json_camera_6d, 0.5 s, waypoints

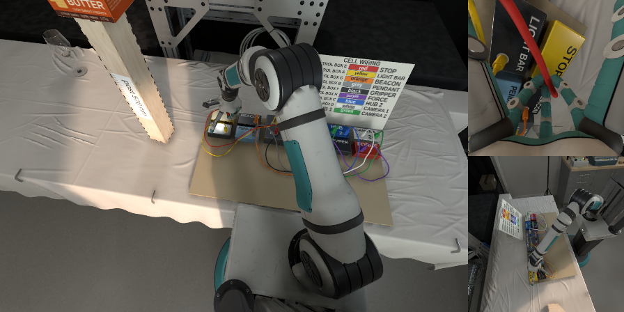R -25 -194 990, -4 31 95, 62 -74 26, 85, tips 0 -118 127, 112 -37 129, 12 8 149, -11 15 147, -8 -7 147. Base. Camera 869, 0 -47 -88
{"arm": {"position": [-0.025, -0.194, 0.990], "rotation": [-0.783, -0.600, 0.163, 0.621, -0.738, 0.264], "gripper": 0.085, "thumb": [0.000, -0.118, 0.127], "index": [0.112, -0.037, 0.129], "middle": [0.012, 0.008, 0.149], "ring": [-0.011, 0.015, 0.147], "little": [-0.008, -0.007, 0.147]}, "base": [0.000, 0.000, 0.000]}

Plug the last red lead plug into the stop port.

{"arm": {"position": [-0.025, -0.192, 0.995], "rotation": [-0.783, -0.600, 0.163, 0.621, -0.738, 0.264], "gripper": 0.070, "thumb": [0.000, -0.118, 0.127], "index": [0.112, -0.037, 0.129], "middle": [0.001, 0.001, 0.144], "ring": [-0.011, 0.016, 0.147], "little": [0.003, -0.001, 0.140]}, "base": [0.000, 0.000, 0.000]}
